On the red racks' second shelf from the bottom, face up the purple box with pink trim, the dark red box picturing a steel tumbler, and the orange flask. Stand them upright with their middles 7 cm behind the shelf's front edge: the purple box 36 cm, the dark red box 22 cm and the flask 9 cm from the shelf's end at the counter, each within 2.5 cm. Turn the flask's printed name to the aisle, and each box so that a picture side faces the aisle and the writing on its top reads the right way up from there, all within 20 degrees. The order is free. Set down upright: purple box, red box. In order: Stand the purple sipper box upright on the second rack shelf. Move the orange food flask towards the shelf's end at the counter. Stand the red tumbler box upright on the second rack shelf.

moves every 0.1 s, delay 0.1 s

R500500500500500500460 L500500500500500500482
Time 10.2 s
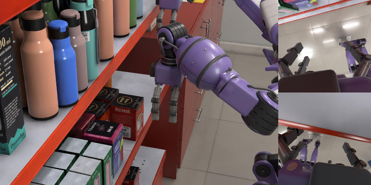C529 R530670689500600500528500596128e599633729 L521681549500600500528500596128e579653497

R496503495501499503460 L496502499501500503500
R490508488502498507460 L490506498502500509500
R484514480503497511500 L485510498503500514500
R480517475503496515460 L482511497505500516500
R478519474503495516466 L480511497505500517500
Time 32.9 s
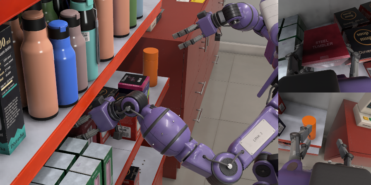C529 R545687715418553523528500596090e649688757 L445708565420553529534500594099e561715515

L531492493499500496500
L542490490498500495500
L548489489498501494500
L550488489498501493500
L551488490498500493500
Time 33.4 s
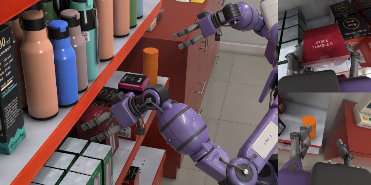C529 R545687715418553523528501596090e649688757 L466703559425560528535500594099e570713506

L551488491498500493500
L551488494498501493500
L551489501498501493500e514488487
L549490512498500493500
L545491524498500494500
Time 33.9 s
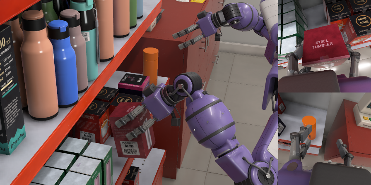C529 R545687715418553523528500596090e649688757 L494696556433570525535499594099e581709497

L538493534498501496500
L530496543499501497500
L522498548
L517499551e475467510
L514499549e473467514
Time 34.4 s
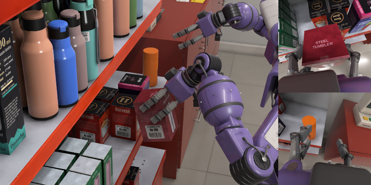C529 R545687715418553524528500596090e649688757 L512694578436574523534500594099e576696496

L512499543501501499500e476467514
L511499539e474476519
L511500540e463498532
L511500544e455510544
L511500548e456502549
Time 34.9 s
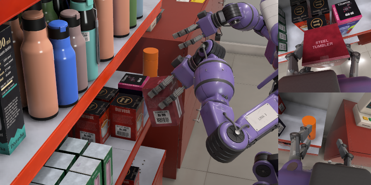C529 R545687715418553524528500596090e649687757 L519694601437574523534500594099e559683508

L513499551e461487550
L515498552e466478550
L514498551e472474550
L514499550e477473549
L514499551e482469550
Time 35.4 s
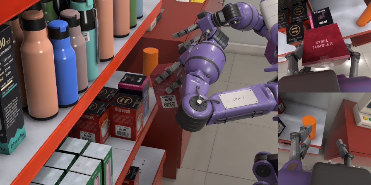C529 R545687715419553524528500596090e649687757 L526694629437574523534500594099e539677537

L513500551501501500500e488466550
L510501551e493466549
L501504548501500502500e495478545
L489508545502500505500e496497541
L477513537503499506500e496510528
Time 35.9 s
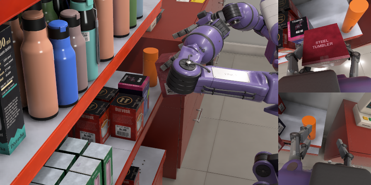C529 R545686715418553524528500596090e649687757 L531695657434572523534501594099e533661566

L467517526504498508500e497515515
L461517517504498509500e498517505
L459517512504499509500e499518501
L460518509503499509500e499517500
L464521506503498508500e499521501
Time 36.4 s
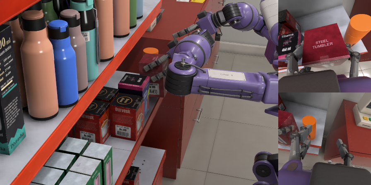C529 R545687715418553523528500596090e649688756 L512704670423559525530500595099e531667575

L474519504502499506500e499523500
L487517501501500503513
L495512499
hold
L500501499500499500500
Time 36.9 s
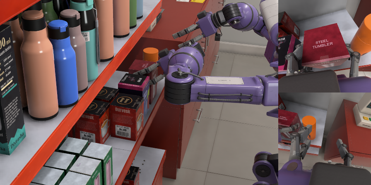C529 R545687715418553523528500596090e649688757 L502713672419552525529500596099e531676575

hold
hold
hold
hold
L509494497
L520488495
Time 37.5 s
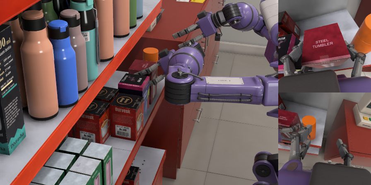C529 R545687715418553523528500596090e649688757 L502713672418552524528500596112e531677575

L529481493e500488501
L534478491e500485502
L537477490e500486504
L538477490e501484508
L537476491e503469510
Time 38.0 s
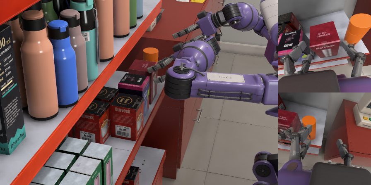C529 R545687715418553523528500596090e649688757 L518703667418552525529499596112e531671576

L535478492e506456511
L527483493e507460508
L518489495e507468505
L509495497e504481502
Le501495500
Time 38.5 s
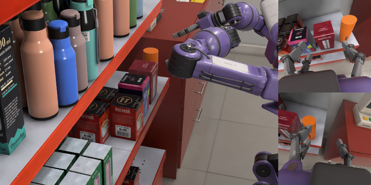C529 R545686715418553523528500596090e649688756 L535693662418552524528499596112e534653580

hold
hold
hold
R500500500
hold
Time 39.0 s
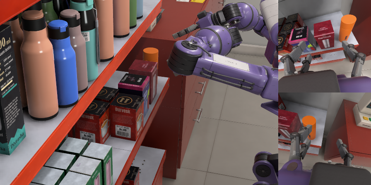C529 R545687715418553523528500596090e649688757 L535692662418552524528500596112e534651580

hold
hold
hold
hold
hold
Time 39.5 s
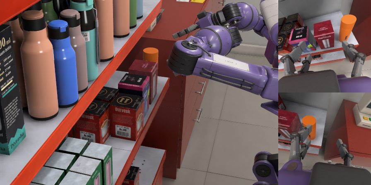C529 R545687715418553523528500596090e649688757 L535692662418552524528500596112e534651581

done
